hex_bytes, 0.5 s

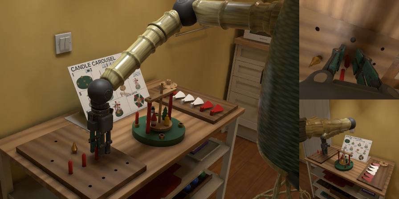R -142 690 1060, 0 100 0, 78 0 -63, 32. Base. Camera 752, 2 41 91, 100 -6 0

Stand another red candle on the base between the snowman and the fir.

8047FF829800800800FFF800800800
